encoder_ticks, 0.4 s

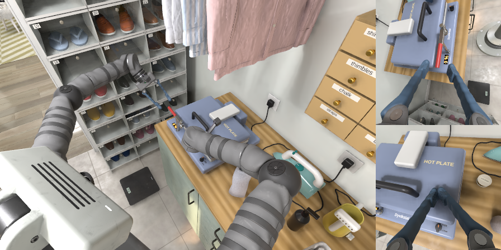R joints 99 7 -114 94 -152 84 81, 642 32 950, 68 -4 -73, -6 -100 -1, 0. L joints 94 48 -104 50 -68 92 -154, 667 361 1004, 12 -63 -77, -83 36 -43, 46. Camera 71 -229 1755, 53 40 -75, 58 -82 -2
3175,2129,746,3115,313,3000,2964,0,3119,2598,865,2620,1272,3100,290,46

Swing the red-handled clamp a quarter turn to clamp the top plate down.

3163,2126,742,3108,315,2994,2965,0,3096,2586,873,2623,1280,3071,303,46
